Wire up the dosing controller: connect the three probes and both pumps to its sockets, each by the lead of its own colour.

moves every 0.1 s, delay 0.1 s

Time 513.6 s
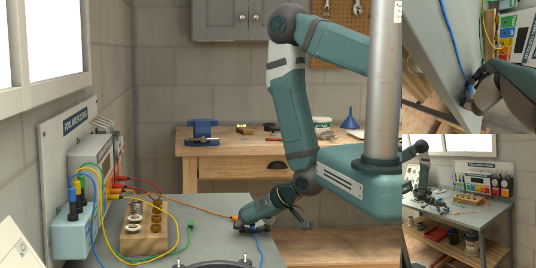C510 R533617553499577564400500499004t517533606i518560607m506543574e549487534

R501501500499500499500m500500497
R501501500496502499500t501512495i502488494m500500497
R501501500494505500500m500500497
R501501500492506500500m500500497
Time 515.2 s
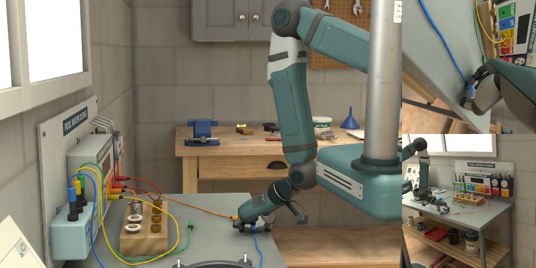C510 R533617553504584554400500508003t517534606i518560607m507543573e551483533

Rt502507495i502493496m500500497
Rt502511493i502489494
Rm500500497
Rt501511495m500500497
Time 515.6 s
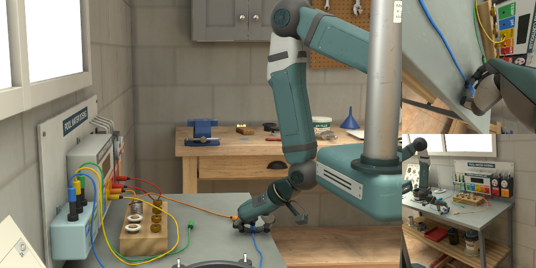C510 R533617553504584554400500508002t518535605i519560607m507543572e551483533

Ri502489494m500500497
Rm500500497
Rm500500497
hold
Rm500500497
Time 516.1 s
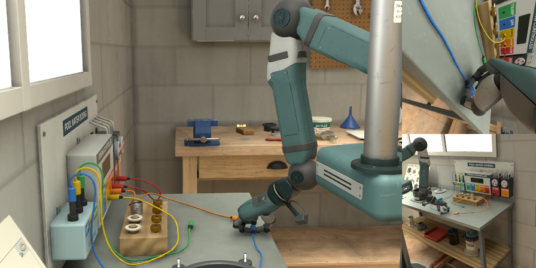C510 R533617553504584554400500508001t518535605i518560607m507543567e551483533

R500496500
R500489500501499500500
R497478499501497498500t501509496i502490495m500501498
R492470499502494495500t500505498i501493497
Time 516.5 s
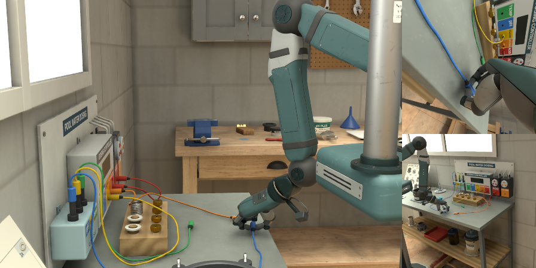C510 R533614553504584554400500507001t518535605i518560607m507543564e552481533

R479467498504487491500t500503499i501495498
R466470496506480488500m500501499
R459476495508477486500t500504498i501494497
R458482495508476486500t500506498i501493497
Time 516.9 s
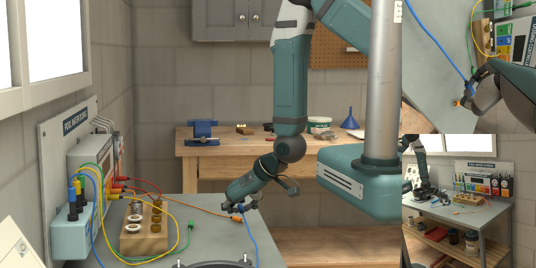C510 R523602552503579561402514486003t517535606i518560607m507545563e557467523

R458487495508476486500t501507497i502492496
R459490495508476486500t501509496i502491495
R459491495508475486500t501510495i502490494
R460492495508475486500t502511495i502489494
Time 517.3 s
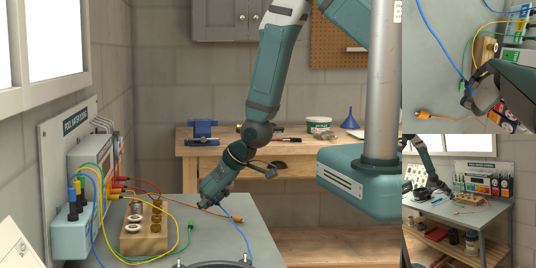C510 R505596551495571570418537457003t517535605i519560607m507545562e556463515

R460493495508475487500
R460493495508475488500i502488493
R459493495507475488500t501511495
R458494495507475488500
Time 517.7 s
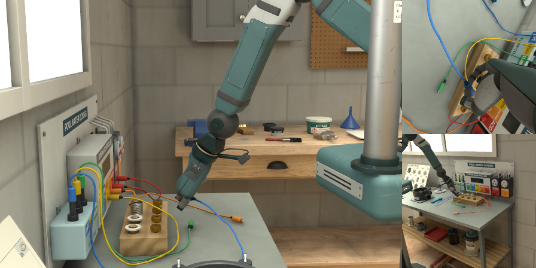C510 R488593550482565574446557437002t517535605i521559607m507545562e552465511

R456494496507475488500
R455495496507474489500
R452497496506474489500
R450500496505476490500
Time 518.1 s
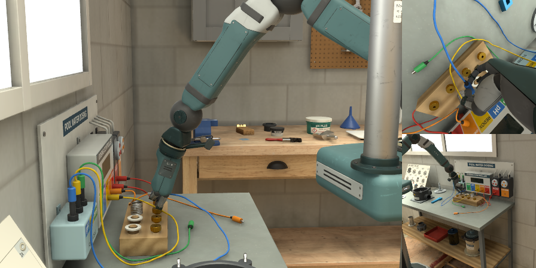C510 R469590548466562571483570430002t517536605i522559607m507545562e546471509

R454503496504480493500
R461505497503486495500
R472506498501492498500
R482505498
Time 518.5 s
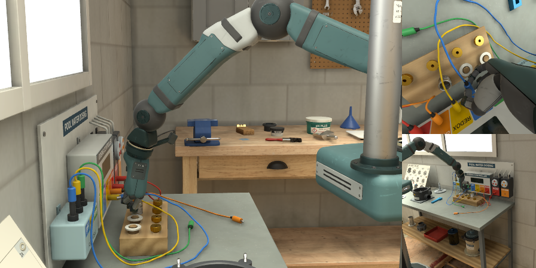C510 R451592546455563564508574433002t517536605i522559607m507545562e537483508

R491503499500499501500t503509497i499489494
Rt503505499i498493496
Rt503504499i499494496
Ri500494497
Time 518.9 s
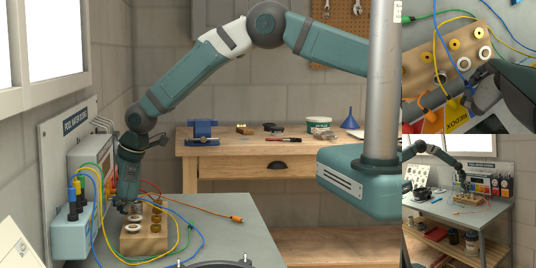C510 R447593546454562563509574433003t518535606i519559607m507545562e535488508

R500500500500500500500
Rt500505498
hold
R501500500
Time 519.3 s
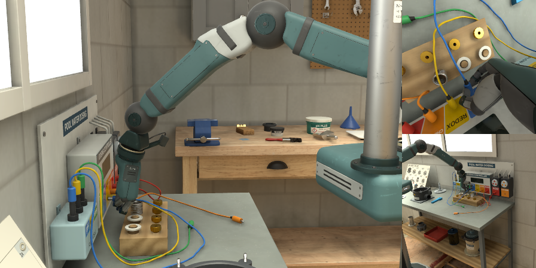C510 R447593546454562563509574433003t519534607i518559607m507545562e535488508

R500502500500499500500
R499505499501496499500
R498506499501495499500
R497506499
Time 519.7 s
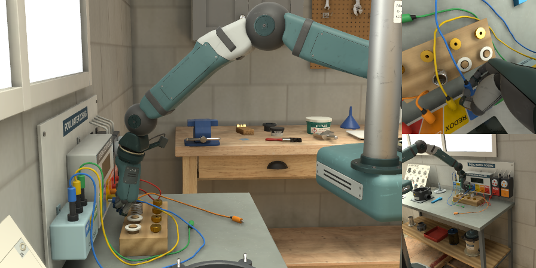C510 R447594546453562562511574434003t519534607i518559607m507545562e534489508

R497504500
R497502500
R497501500
R497501500
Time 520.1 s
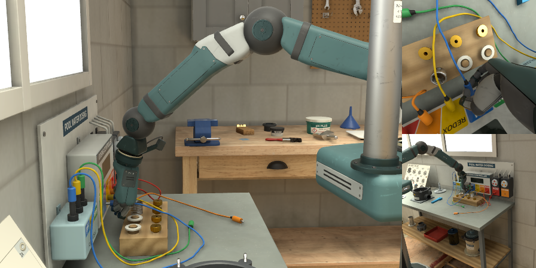C510 R445596546451562562513575435003t519534607i518559607m507545562e534491508

R496500500
R495499500500499499500
R496499500
R498499500t499506497
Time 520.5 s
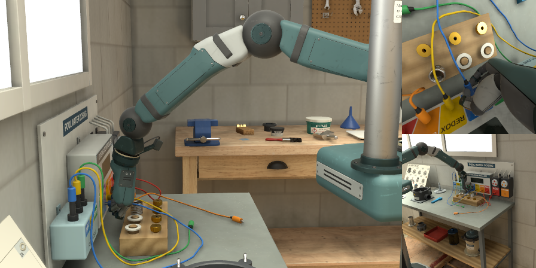C510 R444596545451562561514575435003t519534607i518559607m507545562e533493508

Rt499507497i502493496
Rt499509496i502491495
Rt500510495i502490494
Rt499506498i500494497
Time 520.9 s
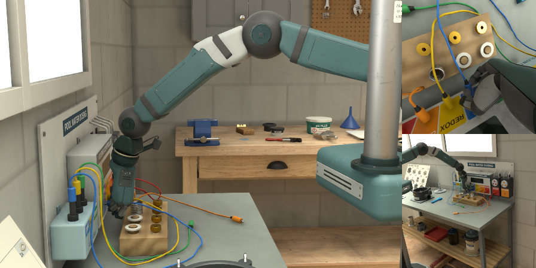C510 R443596545451563561514575435003t519534606i519559607m507545562e533493508

R499500500500500502500t500511495i502489494m500500501
R497500500501502506500t501518490i504483489m500499502
R495499500501501507500t502524484i505478483
R494498500501499503500t502527482i505476481m499500500
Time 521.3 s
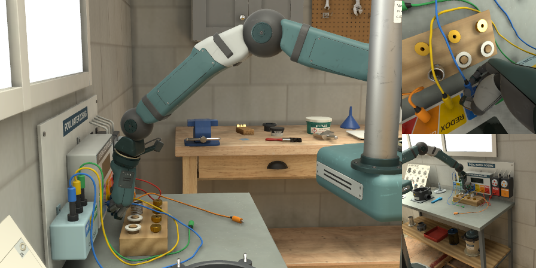C510 R443596545449560562509576435002t519535606i518559607m507545564e533492508

R493497501501498499500t503527481i506475480m500501499
R492497501500497497500
R492497501500497497500i506474479
R492497501500497498500
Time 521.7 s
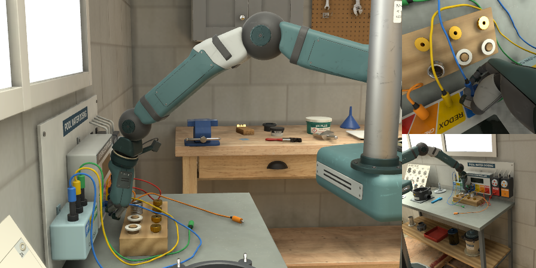C510 R441596546449560561513576436001t520536606i519560607m506545563e533494508

R492497501500498499500
hold
Rt502526481i506474481
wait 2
R497498499500504505500
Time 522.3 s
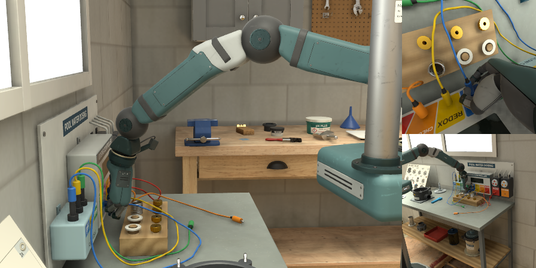C510 R441596546449562560517575436001t520537605i519560607m507545563e532496508

R500499498500507508500
R502499498500506507500
R502499499500504505500
R502499499
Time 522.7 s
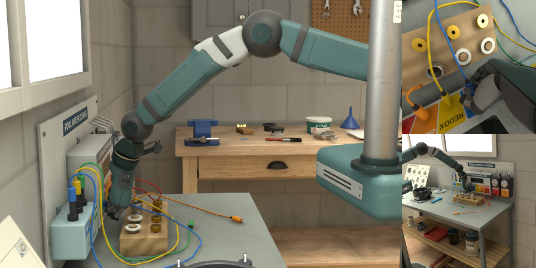C510 R441596546448558563507576436001t520537606i518560608m507545563e533492508

hold
hold
Rt501515491i503485491
R502499498500500500500t501500500i500499500
R505496495t500498500i499502500
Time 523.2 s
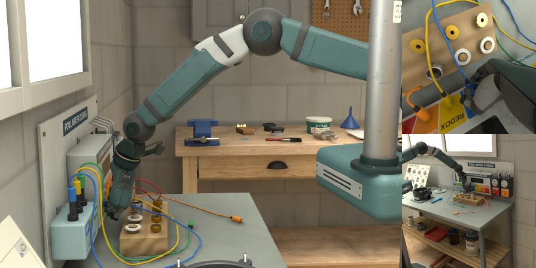C510 R442596546448557564504576435001t519537606i518560608m507545563e533492508

R508492492t500496500i499504500
R515483490499501501500t499492499i499508499m500499503
R521476491498505502500i499506499m500499506
R525472495495513505500t499495500
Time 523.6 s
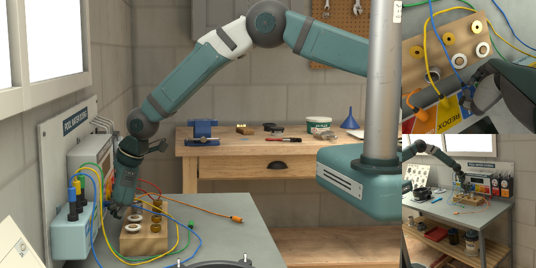C510 R444594543448557563504576435006t519533606i518563608m507545563e535486506

R527474500493521507500t499499500m500500506
R528481506491525508500t499500500m500499505
R528491510490525508500m500499505
R526500512490525509500i500499500
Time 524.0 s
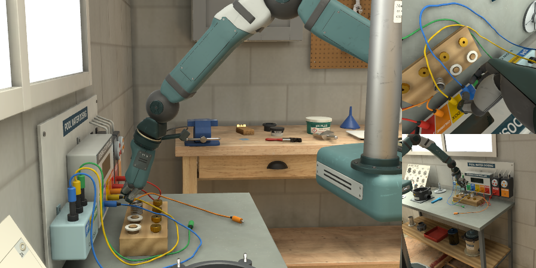C510 R456583542460559570480569430014t518527606i517568607m507544571e543472505

R523505512490525509500
R522507513490525509500
R521508513490525509500
R521510513490524510500
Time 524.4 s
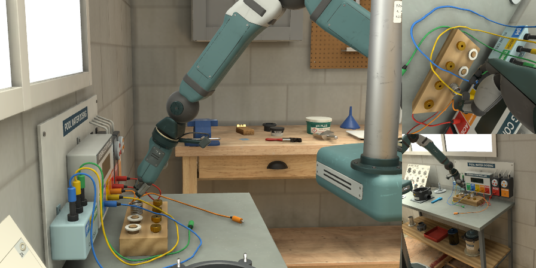C510 R467584547478565572447554435013t518527606i517567607m507543574e548468508

R521511512490524510500
R520512512489524510500
R519513512489524510500
R519515513489524511500
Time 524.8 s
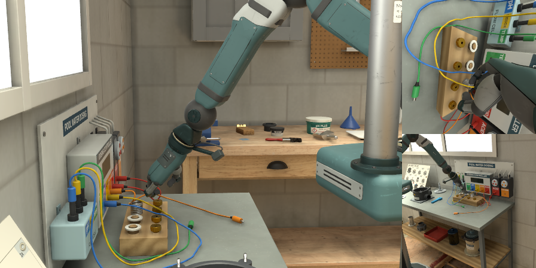C510 R476589552493574567420536452013t517527606i517567607m507543574e550467511

R519517513489523511500
R520521512489523511500
R519522512490522512500
R518523512491520511500
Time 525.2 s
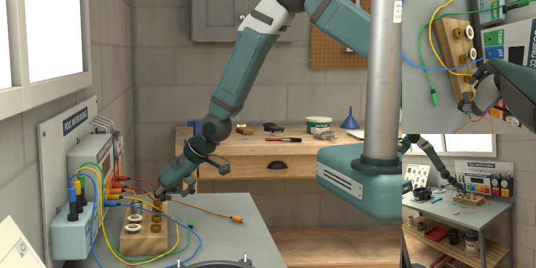C510 R484596557502584554404516479013t517527606i517567607m507543574e550470516

R516523510492517509500
R513520508494512506500
R510516505497507503500
R506509503
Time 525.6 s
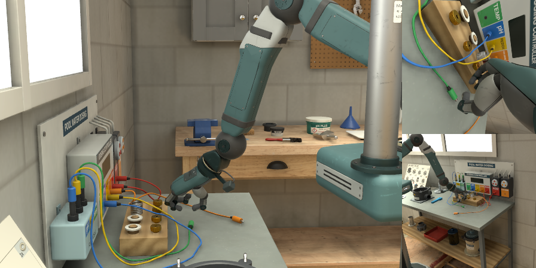C510 R491606561502590544400501502013t517527606i517567607m507543574e548476522

hold
hold
R500500500
R500501500500500501500
R500509501
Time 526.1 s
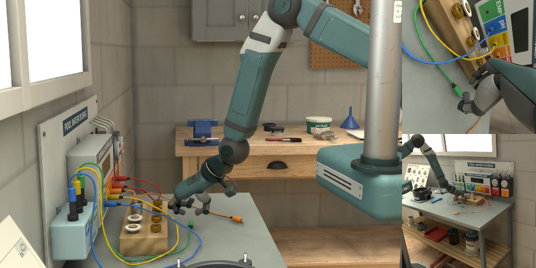C510 R492608561502590543400501504013t517527606i517567607m507543574e548477523

R500517501
R500520502
R499518503500501501500
R500513502
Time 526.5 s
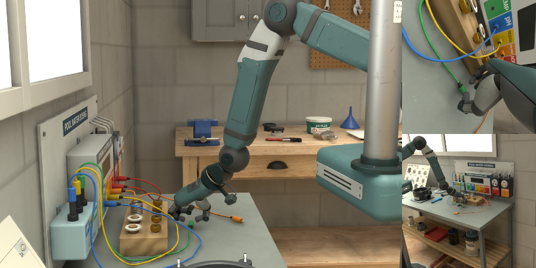C510 R492614562502590543400500505013t517527606i517567607m507543574e546482525

R500508501
hold
R501502500
Rt500505501i500496501
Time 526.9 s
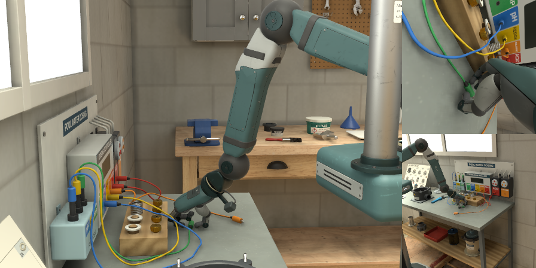C510 R492618562502590543400499506013t517527606i517566607m507543574e544486526

hold
Rt500504500i500496500
R501502500i501495500
Rt501501500
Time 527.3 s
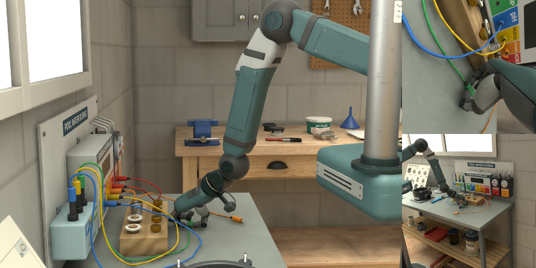C510 R492618562501590543400499506007t517532606i518563607m507543574e544485526

Rt501502500i501496501
Rt500503500i500498501
Rt500501499i500498499
Rt501505497i501494497m500500497
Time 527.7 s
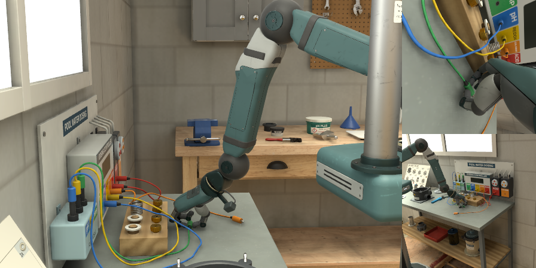C510 R492617562501590543400499506004t517533607i518560608m507543574e544485526

Rt502510494i502490494
R501502500501499499500i502490495m500500497
R501501500504496499500t501511495i502488494m500500497
R501501499507493499500i502488495m500500497
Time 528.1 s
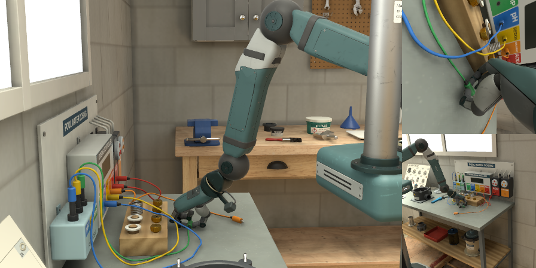C510 R492618563501590544400499505002t518534605i519559607m507543571e544486526

R501501499510492500500m500500497
R501502499510492500500m500500497
R501502500506495500500
Rt500508496i501491495m500500498
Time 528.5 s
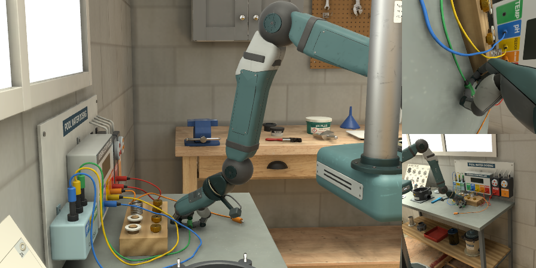C510 R492617563496584554400499495002t518534605i519559607m507543568e544487526

R502502500501499499500t500503499i500497499m500500501
Rt500499500i500501500
Rt500497500i500503500
Rt500496500i500503500
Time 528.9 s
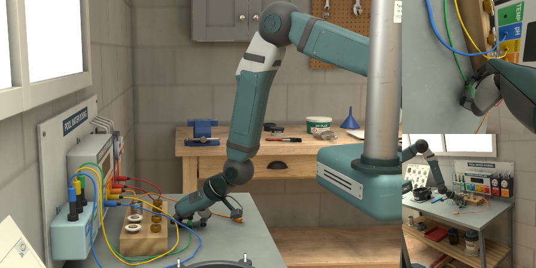C510 R492617563495583556400499493003t518533606i518560607m507543567e544487526

hold
R500501500500500500500t500502500i500500501m500500506
Rt501507499i501495499m500500504
Rt501512496i501491496m500501500
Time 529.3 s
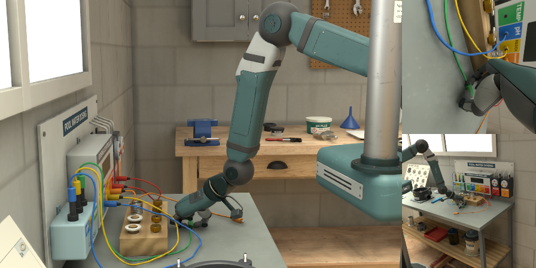C510 R492617563495583556400499493005t518532605i519560607m507543571e543487526

Rt501512495i501490495m500500497
Ri502489495m500500497
R501501501m500500497
Rm500500497
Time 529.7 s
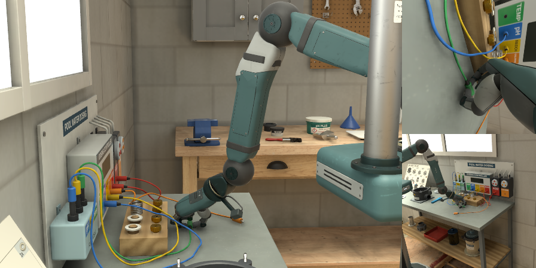C510 R492617562495583556400499493002t518535605i519560607m507544569e543487526

Rm500500497
hold
R501501500m500500497
R501496500
R500489500
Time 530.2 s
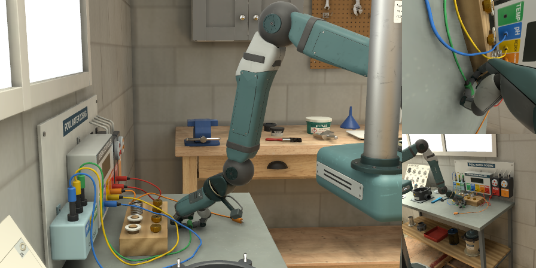C510 R492617563495583556400499493002t518535606i519559607m507544565e543487526

R499477500502497498500t501509496i501491495m500501499
R498467498504494495500t501505498i500494497
R495460495507487489500t501503499i500496498m500501499
R491457493509481485500
